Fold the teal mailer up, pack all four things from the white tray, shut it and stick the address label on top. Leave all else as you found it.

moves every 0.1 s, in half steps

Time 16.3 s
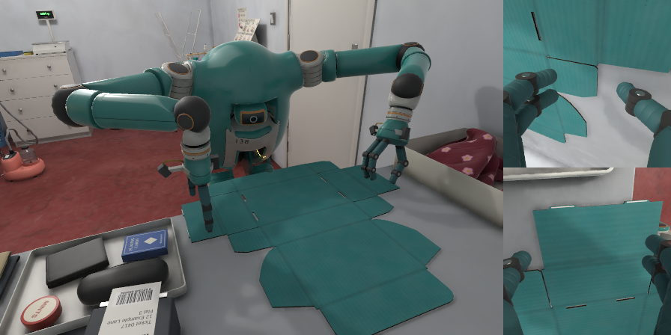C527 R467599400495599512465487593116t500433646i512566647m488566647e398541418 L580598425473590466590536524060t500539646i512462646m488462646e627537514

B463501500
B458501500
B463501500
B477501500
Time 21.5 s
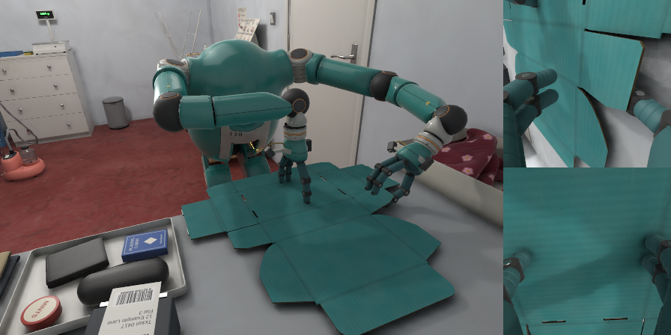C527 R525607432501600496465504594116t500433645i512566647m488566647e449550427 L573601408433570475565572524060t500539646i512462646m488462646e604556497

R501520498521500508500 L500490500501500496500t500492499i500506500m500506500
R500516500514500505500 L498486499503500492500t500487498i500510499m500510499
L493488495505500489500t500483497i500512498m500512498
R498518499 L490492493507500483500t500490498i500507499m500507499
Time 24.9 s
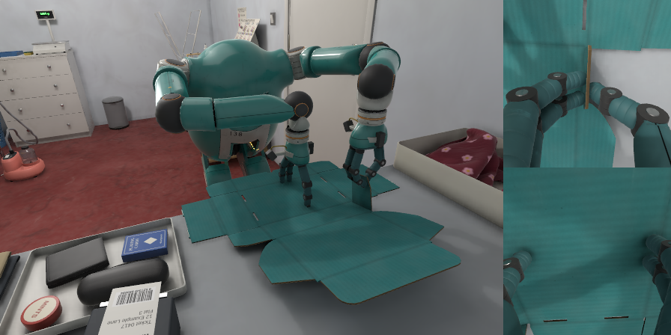C527 R526608431501600500466500594116t500433645i512566647m488566647e450552428 L562591412500600500594500535000t500508643i512492644m488492645e588533481

L485492543t500493497e529480525
L485496543
L482502543
Rm500499500 L482510543m500506498
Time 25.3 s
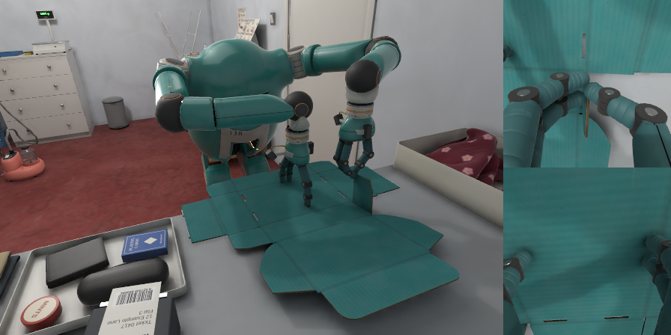C527 R526608431501600500466500594116t500433646i512566647m488566647e450551428 L558591422500600500594500535000t500504641i512495643m488494644e594530487

Ri500499500 L484518540t500496499i500503500
L488522535
L490526532t500505504i500497503m500498503
L496518517t500503504i500500503m500500503
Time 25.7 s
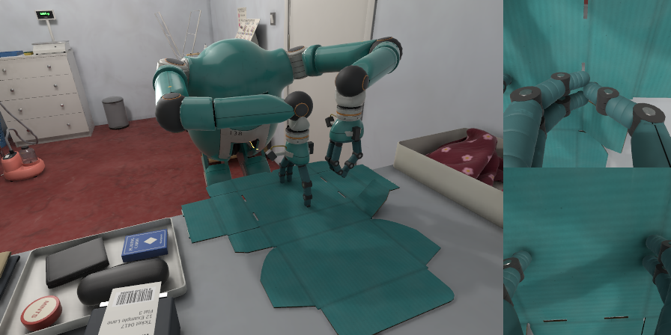C527 R526608431501600500466500594116t500433646i512566646m488566646e450551428 L555595430500600500594500535000t500506643i512494645m488494646e598531490

Lt500501503i500501502m500501502
Lt500501501i500500501m500501500
R502502497500500500500 Lt500495498i500505498m500505498
Rm500499500 L501502498t500490495i500508496m500508496
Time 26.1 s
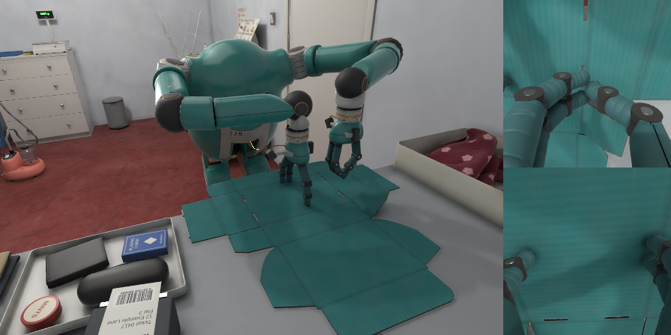C527 R526607431501600498466502594112t500438647i512566646m488567646e450551428 L555596429500600500594500535000t500506645i512495646m488496646e598531491

R501504498t500504501 Lt500488495i500509496m500509496
Rt500497499 L500500500t500490495
Rt500496499
R497510500505500503500t500496499 L498508499504494501500t500496498i500504499m500504499
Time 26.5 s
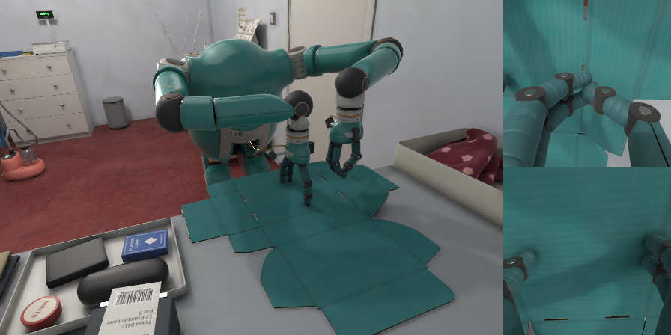C527 R526607431501600499466501594112t500436647i512566647m488566646e450551428 L555596430500600500594500535000t500503644i512497646m488497646e598531491

R496522502511500505500t500496499 L488526499517478504500t500501500i500501500m500501500
R493534503514500508500t500496499 L484542499524468507500i500500499m500501500
R493536503513498506500 L489546495518478505500i500501500
R494536498t500499500 L496542495508492503500t500498500
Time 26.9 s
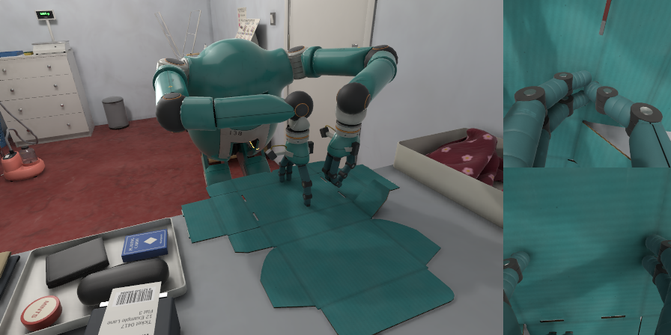C527 R526608432500600501466499594117t500431645i512566647m488566646e451551428 L552603430495599513587498550000t500505645i512496646m488496646e594536486

L501538496502498501500i500501500
R494528498510500507500t500508501i500494500m500493500 L502534497
R492510504500500503500t500514501i500488500m500487500 L501528496
R487490518491498499500i500487500 L502526497t500498499i500502499m500501500
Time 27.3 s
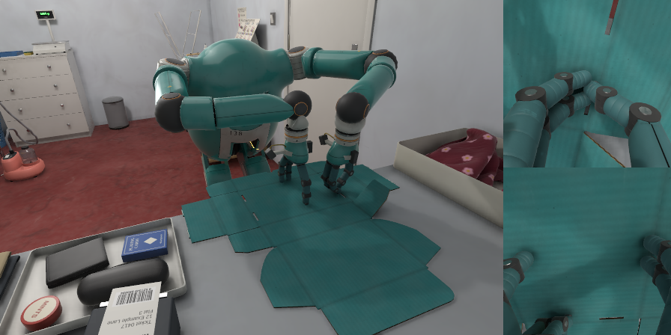C527 R525608434501600498466502594104t500440645i512561646m488561646e450551428 L551608430495599513586498551000t500505645i512496646m488498645e594539485

R478474538477498494500t500511501i500493501m500492501 Lt500495498i500504498m500502500
R470468557469500488500i500494500m500495500 Lt500491496i500507497m500505499
R465474568468500487500t500497501i500496501m500496501 L506524499t500489495i500508496m500506498
R463482574468500490500t500493500i500499500m500498500
